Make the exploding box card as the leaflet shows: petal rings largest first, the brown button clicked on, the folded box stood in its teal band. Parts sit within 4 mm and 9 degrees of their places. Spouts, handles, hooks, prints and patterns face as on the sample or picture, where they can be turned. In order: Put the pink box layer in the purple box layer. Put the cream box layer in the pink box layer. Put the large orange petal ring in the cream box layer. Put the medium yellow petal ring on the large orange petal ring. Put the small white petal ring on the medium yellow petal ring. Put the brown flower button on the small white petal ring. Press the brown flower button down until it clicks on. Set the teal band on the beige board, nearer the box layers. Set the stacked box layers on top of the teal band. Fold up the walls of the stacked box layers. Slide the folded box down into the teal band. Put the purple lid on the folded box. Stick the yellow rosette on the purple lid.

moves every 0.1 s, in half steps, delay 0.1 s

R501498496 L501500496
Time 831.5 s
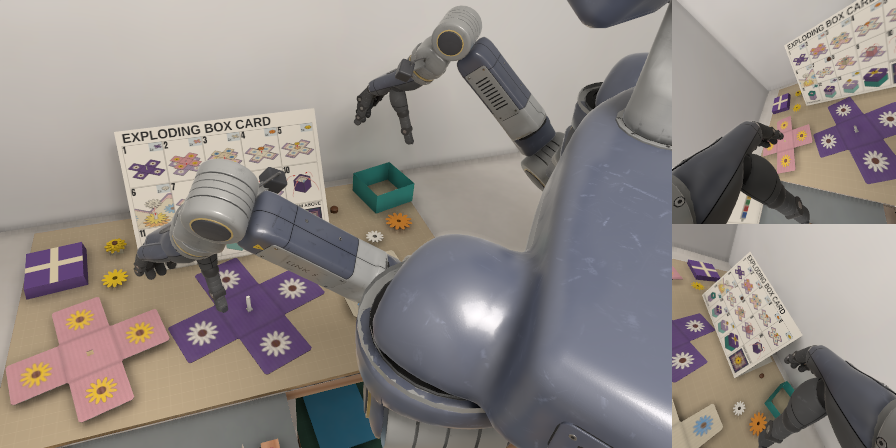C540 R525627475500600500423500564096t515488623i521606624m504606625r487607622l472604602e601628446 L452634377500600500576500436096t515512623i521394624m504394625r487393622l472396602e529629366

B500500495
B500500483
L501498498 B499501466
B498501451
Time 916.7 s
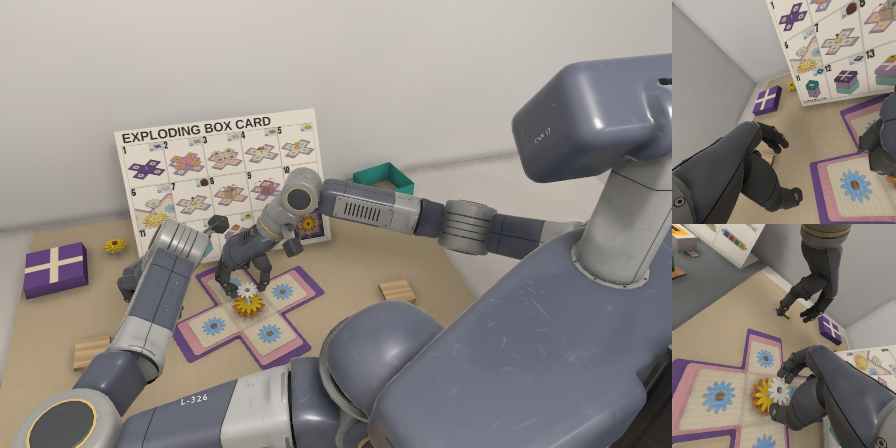C540 R460687425500600500401500483037t515521625i524573625m507572626r490540565l479539559e562650427 L425679408500600500580500441060t515491625i524415626m506416625r490460566l478461559e439626312

R504500499
hold
hold
hold
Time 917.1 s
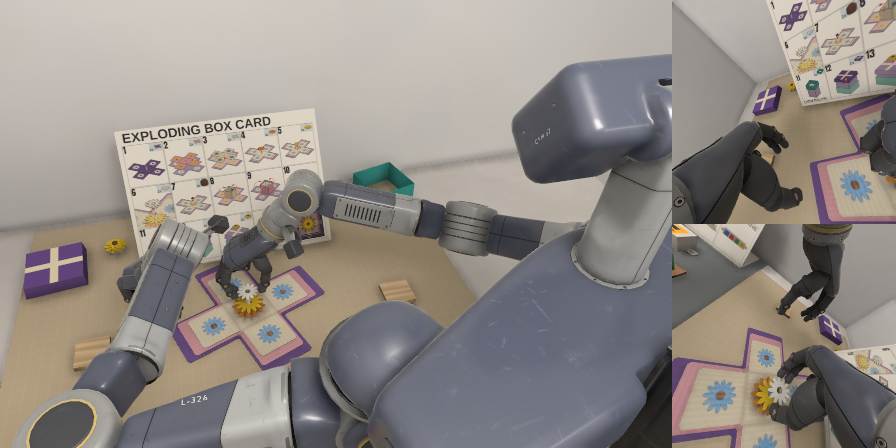C540 R460688425500600500401500483037t515521625i524573625m507572626r490540565l479539559e562650427 L425678407500600500580500441060t515491625i524415626m506416625r490460566l478461559e440626312

hold
hold
hold
hold
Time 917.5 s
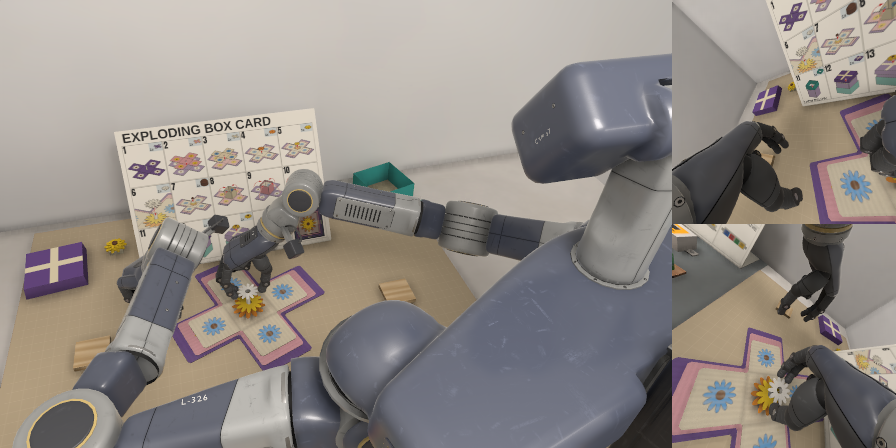C540 R460688425500600500401500483037t515521625i524573625m507572626r490540565l479539559e562650427 L425678408500600500580500441060t515491625i524415626m506416625r490460566l478461559e440626312

hold
R502506499500498500500
R500514500
R500518500
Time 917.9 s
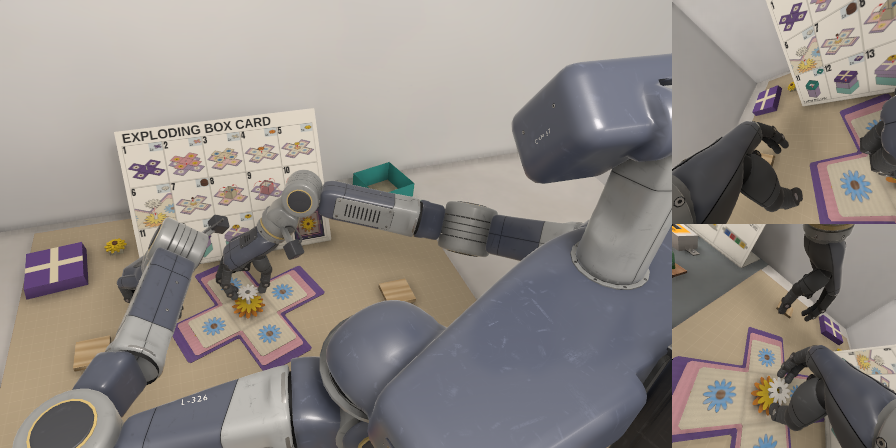C540 R460689425500600500402500483037t515521625i524573625m507572626r490540565l479539559e562650427 L425678408500600500580500441060t515491625i524415626m506416625r490460566l478461559e440626312

R502518499
R504518499
R504514499
R502506499t500501500m500500499
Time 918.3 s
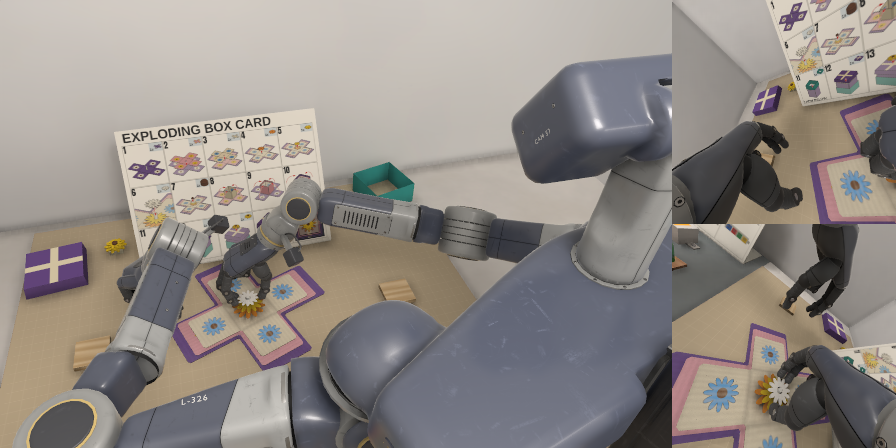C540 R460693425500600500402500483037t515521625i524573625m507572626r490540565l479539559e562652426 L425678408500600500580500441060t515491625i524415626m506416625r490460566l478461559e440626312

Rt500499500i500501500m500501500
Rt500498500i500503500m500502500
R504498499t500496500i500504500m500504500
Rt500495500i500505500m500506500
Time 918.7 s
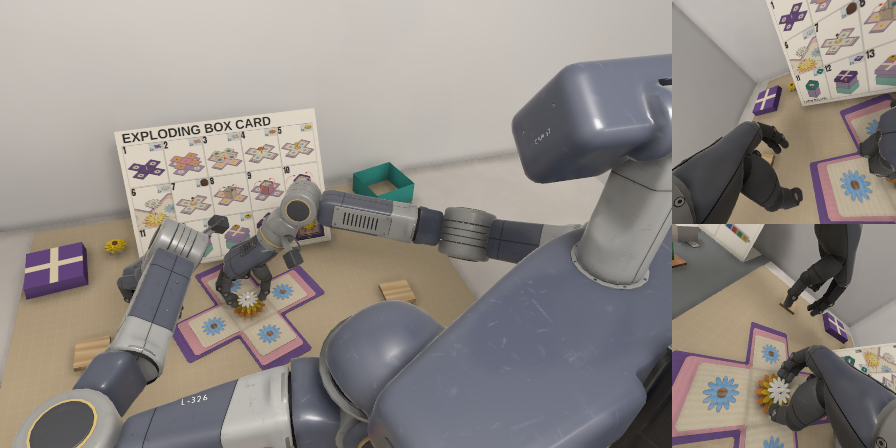C540 R460693425500600500402500482040t515519625i524575625m507574626r490540565l479539559e562652426 L425678408500600500580500441060t515491625i524415626m506416625r490460566l478461559e440626312

Ri500503500
Ri500501500m500502500r500500501
hold
hold
